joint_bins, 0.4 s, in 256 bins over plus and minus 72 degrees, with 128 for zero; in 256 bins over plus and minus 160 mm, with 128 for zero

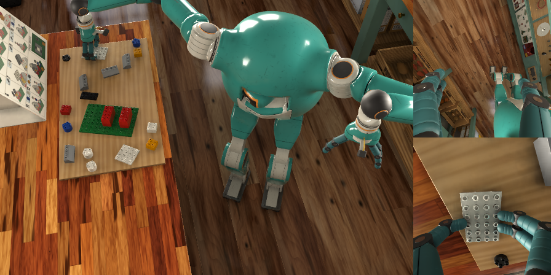R joints -47 50 75 89 88 -94 -59, 16 -723 819, 0 0 -100, 98 19 0, 49, tips 0 -33 131, 12 32 132, -12 32 132. L joints 105 95 -33 121 -58 115 -27, 371 296 1032, 1 0 -100, 0 -100 0, 126, tips 0 75 145, 12 -74 147, -12 -74 147. Torso joints 348. Base. Camera 1152 112 2158, -53 -17 -83, -29 96 -1

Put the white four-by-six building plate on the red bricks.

125 130 133 127 131 124 128 90 128 128 128 128 128 128 128 128 128 128 128 128 128 128 128 128 255 128 128 128 128 128 128 128 128 128 128 128 128 128
